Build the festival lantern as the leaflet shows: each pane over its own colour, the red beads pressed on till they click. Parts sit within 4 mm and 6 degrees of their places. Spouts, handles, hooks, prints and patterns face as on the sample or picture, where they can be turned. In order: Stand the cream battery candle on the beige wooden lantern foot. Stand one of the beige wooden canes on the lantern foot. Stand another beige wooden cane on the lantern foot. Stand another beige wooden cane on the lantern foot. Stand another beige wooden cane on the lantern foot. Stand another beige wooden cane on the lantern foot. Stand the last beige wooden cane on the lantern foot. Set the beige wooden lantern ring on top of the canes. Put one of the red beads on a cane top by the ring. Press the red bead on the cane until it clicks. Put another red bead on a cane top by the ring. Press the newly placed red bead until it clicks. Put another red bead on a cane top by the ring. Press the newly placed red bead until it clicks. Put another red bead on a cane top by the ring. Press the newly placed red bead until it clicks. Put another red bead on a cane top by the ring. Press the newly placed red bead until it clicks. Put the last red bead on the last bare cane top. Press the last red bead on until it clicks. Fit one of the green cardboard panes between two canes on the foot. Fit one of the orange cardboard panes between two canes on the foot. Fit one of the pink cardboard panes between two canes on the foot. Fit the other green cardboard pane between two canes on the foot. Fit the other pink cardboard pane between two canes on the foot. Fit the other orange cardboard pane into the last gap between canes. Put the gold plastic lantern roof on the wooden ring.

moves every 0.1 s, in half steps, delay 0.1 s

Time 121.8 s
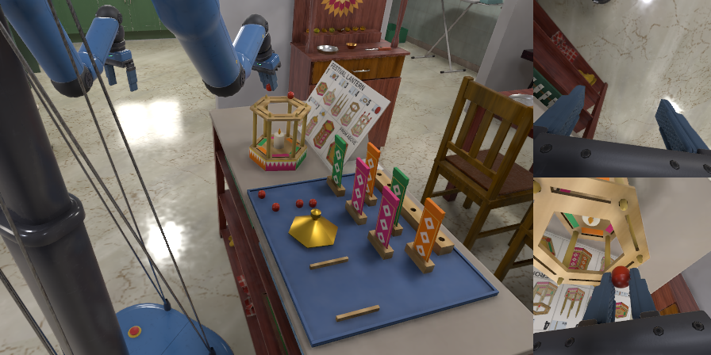C535 R504621558523591534417501555022e475577459 L372627564500600500412500548094e370592488

R491528538
R498528513
R500518500
hold
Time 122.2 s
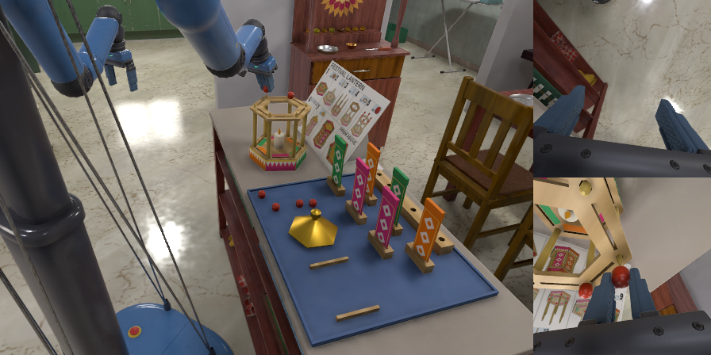C535 R502626566523591534417501555022e475568467 L372628564500600500412500548094e370592488

hold
hold
R500504500
R500508500
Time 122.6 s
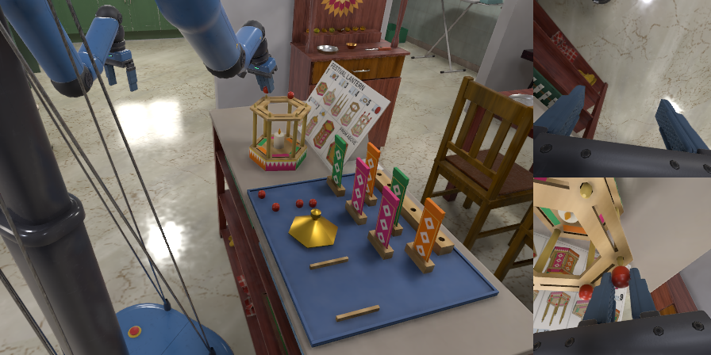C535 R502627566523591534417500555022e475568467 L372627564500600500412500548094e370592488

R500512500
R500514500
R500518500
R499518498500500500510
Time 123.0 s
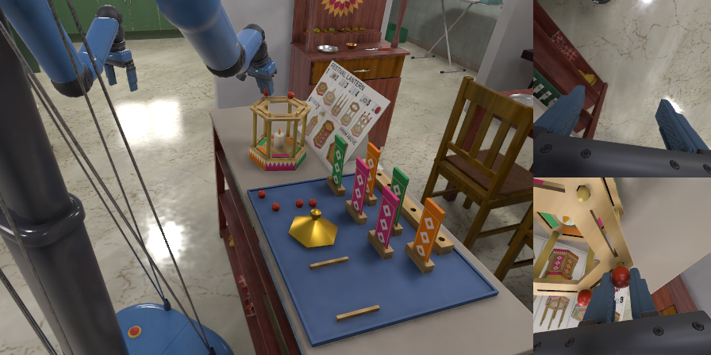C535 R502630566523591534417500555022e475568467 L372627564500600500412500548094e370592488

R499510498
hold
R500500500
R500498500
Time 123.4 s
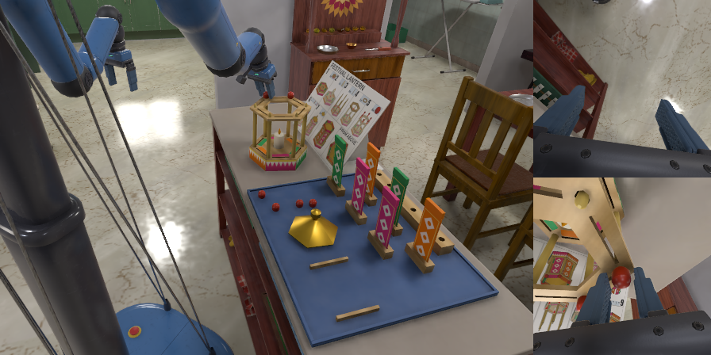C535 R502632566523591534417500555032e475568468 L372628564500600500412500548094e370592488

R501488502
R501476504
R503470503
R503474501
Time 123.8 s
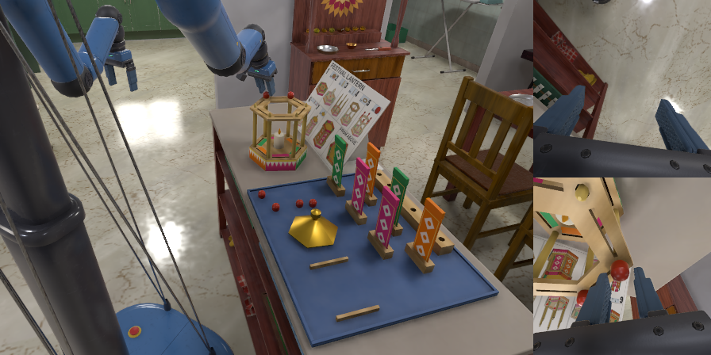C535 R502628566523591534417500555032e475567468 L372627564500600500412500548094e370592488

R502484499
hold
hold
R500500500500500500468
hold
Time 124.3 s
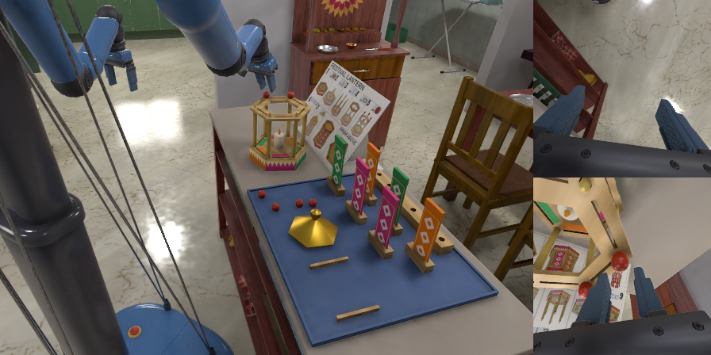C535 R503626566523591534417500555032e475567468 L372627564500600500412500548094e370592488

hold
hold
hold
hold
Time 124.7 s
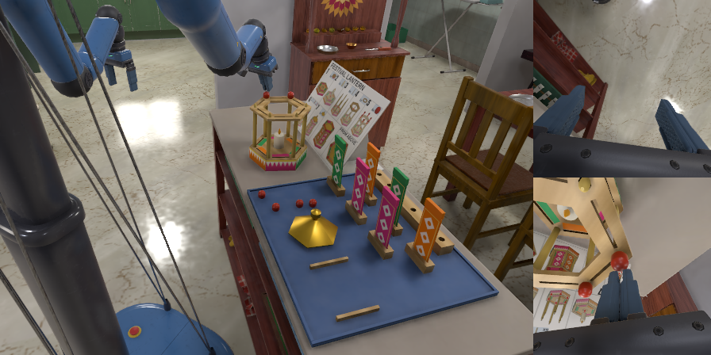C535 R503626567523591534417500555000e475567468 L372627564500600500412500548094e370592488

R500500500
R500504500
R500508500
R499514498
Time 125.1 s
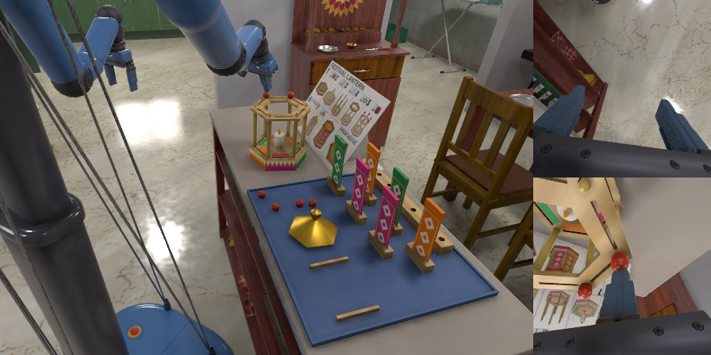C535 R503626567523591534417500555000e475567468 L372627564500600500412500548094e370592488

R499522496
R498530494
R500534494
R501534496
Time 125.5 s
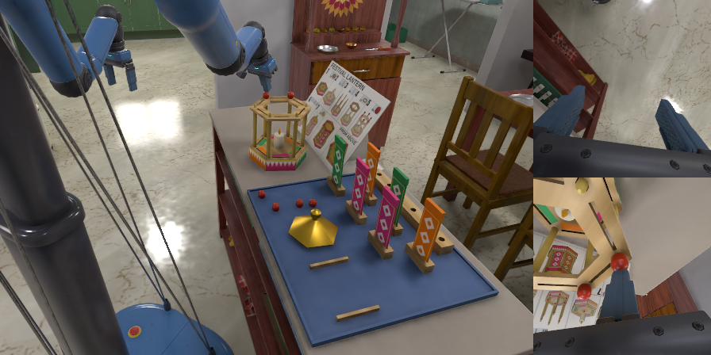C535 R502627567524590536417500555000e475567468 L372627563500600500412500548094e370592488

hold
R503534495
hold
R503532495
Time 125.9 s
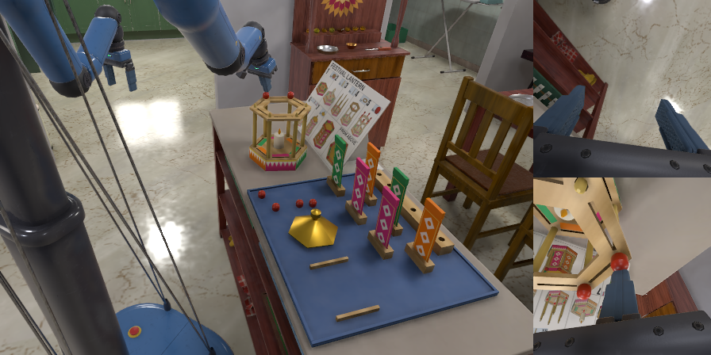C535 R502627567524590536417500555000e475567468 L372627563500600500412500548094e370592488

R501520496
R499506496
R498490492
R496476482
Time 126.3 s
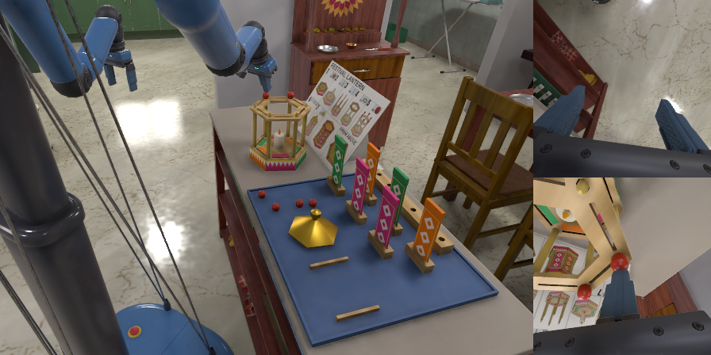C535 R502627566523591534417500555000e475567468 L372628564500600500412500548094e370592488

R490476455
R482490424
R479502404
R481510395500500500540
